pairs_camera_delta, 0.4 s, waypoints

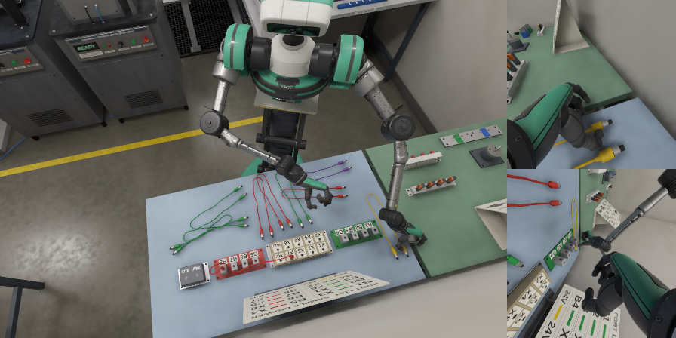R 259 152 1039, 22 98 4, 97 -22 8, 14, tips 17 26 106, 17 67 108, 6 43 74, -10 40 66, -21 39 59. L 648 324 1120, 15 83 53, -97 22 -8, 41, tips 15 -9 117, 15 -85 118, 6 -44 74, -10 -40 67, -21 -39 59. Base. Camera 2021, -3 -47 -88

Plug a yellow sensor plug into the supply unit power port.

R: position x=+0 y=-1 z=+0 thumb thumb_x=+0 thumb_y=+0 thumb_z=+0 index index_x=+0 index_y=+0 index_z=+0 middle middle_x=+0 middle_y=+0 middle_z=+0 ring ring_x=+0 ring_y=+0 ring_z=-1 little little_x=+0 little_y=+0 little_z=+0 | L: position x=-24 y=+10 z=+6 rotation rx=-0.2 ry=+0.1 rz=-0.1 grip=+1 thumb thumb_x=+0 thumb_y=+0 thumb_z=+0 index index_x=+0 index_y=+0 index_z=+0 middle middle_x=+0 middle_y=+0 middle_z=+0 ring ring_x=+0 ring_y=+0 ring_z=+0 little little_x=+0 little_y=+0 little_z=+0 | base forward=+0 left=+0 turn_left=+0.0
